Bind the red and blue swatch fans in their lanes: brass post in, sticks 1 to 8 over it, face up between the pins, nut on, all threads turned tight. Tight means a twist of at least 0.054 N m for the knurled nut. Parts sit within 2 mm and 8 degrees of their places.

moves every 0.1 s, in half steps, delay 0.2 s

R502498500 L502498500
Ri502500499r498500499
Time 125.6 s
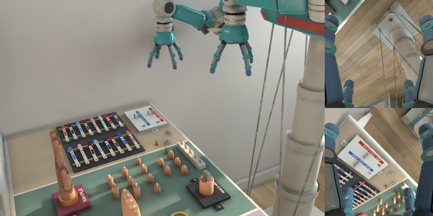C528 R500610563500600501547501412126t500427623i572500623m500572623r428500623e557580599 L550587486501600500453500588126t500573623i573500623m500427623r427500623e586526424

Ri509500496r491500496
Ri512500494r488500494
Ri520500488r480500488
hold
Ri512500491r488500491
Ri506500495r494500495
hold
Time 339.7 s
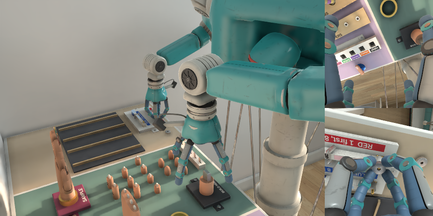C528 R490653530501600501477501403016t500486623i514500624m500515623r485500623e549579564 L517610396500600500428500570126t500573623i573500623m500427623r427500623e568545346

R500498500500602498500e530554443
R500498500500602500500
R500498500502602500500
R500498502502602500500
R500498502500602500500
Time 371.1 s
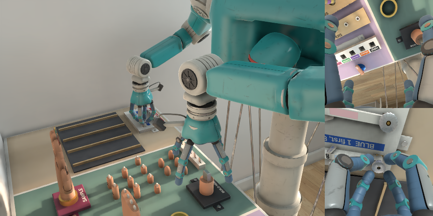C528 R477653524501600501495501400024t500481623i519500624m500519624r481500623e529577567 L517610396500600500428500570126t500573623i573500623m500427623r427500623e568545346

R500498500500390500500e448444514
R500498500500390500500
R502498502500390500500e448446504
R500498502500390500500
R500498500500392500500e443452491
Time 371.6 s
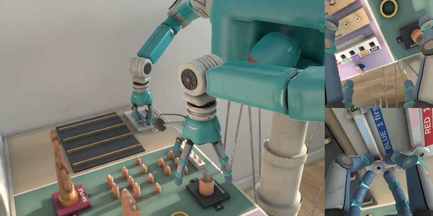C528 R477653524500600501583501445024t500481623i519500624m500519624r481500623e515562571 L517610396501600500428500570126t500573623i573500623m500427623r427500623e568545346

R500500500500392500500
R500500500500388500500e444456483
R500498500500390500500
R502498500498398500500e428444463
R502498500498436500500
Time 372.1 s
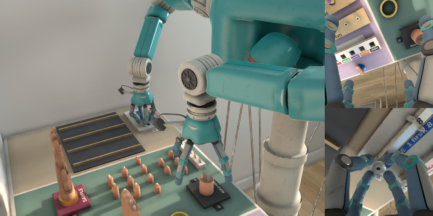C528 R477653524500600501590500544024t500481623i519500624m500519624r481500623e500548569 L517610396500600500428500570126t500573623i573500623m500427623r427500623e568545346

R500496502500478500500e478484485
R502498502
hold
Rt500504500i494500500m500495500r505500500
Rt500505500m500494500
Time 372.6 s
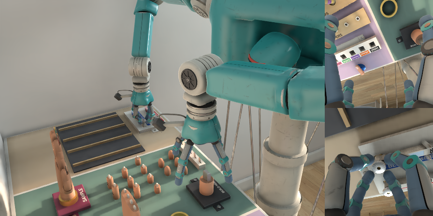C528 R477653524500600501558500581024t500481623i519500624m500519624r481500623e490540563 L517610396500600500428500570126t500573623i573500623m500427623r427500623e568545346

Rt500505500i494500500r506500500
Rt500505500i493500499m500494499r506500499
Rt500502499i495500498m500495498r504500498
Rt500504498i493500496m500493497r506500497
R500498500500508500500i493500496
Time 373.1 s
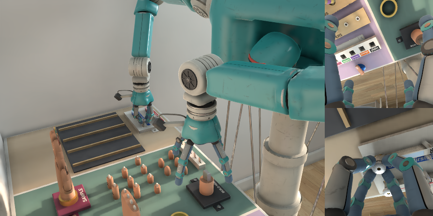C528 R477653524500600500559500581016t500485624i515500625m500515624r485500624e490540563 L517610396500600500428500570126t500573623i573500623m500427623r427500623e568545346

R500498500500546500500m500494497e504504503
R502498500500586500500
R502498498500606500500
R500498498500610500500
R500498500500608500500
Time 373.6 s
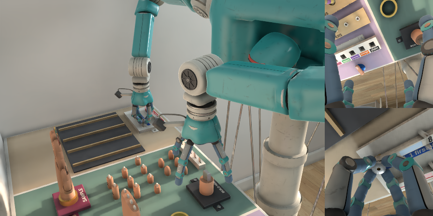C528 R477653524500600501582500557016t500485624i514500624m500514624r485500624e491542564 L517610396501600500428500570126t500573623i573500623m500427623r427500623e568545346

R500498500500610500500e559548522
R500498500500610500500e573562521
R502498500500610500500
R502498502500610500500e562560504
R500498500500610500500
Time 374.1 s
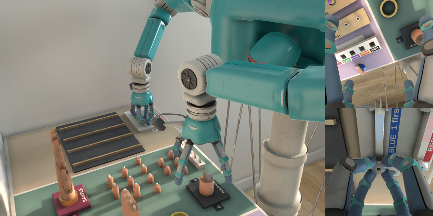C528 R477653524500600501591500459016t500485624i514500624m500514624r485500624e507554570 L517610396500600500428500570126t500573623i573500623m500427623r427500623e568545346

R500498500500610500500
R500498500500608500500
R500498500500608500500e553560482
R500498500500610500500
R500498500500610500500
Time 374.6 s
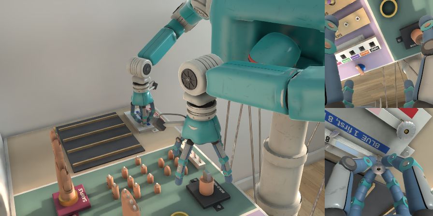C528 R477653524501600501512501401016t500485624i514500624m500514624r485500624e522569570 L517610396501600500428500570126t500573623i573500623m500427623r427500623e568545346

R500498500500610500500
R500498500500610500500
R500498500500610500500
R500498500500610500500
R500498500500610500500
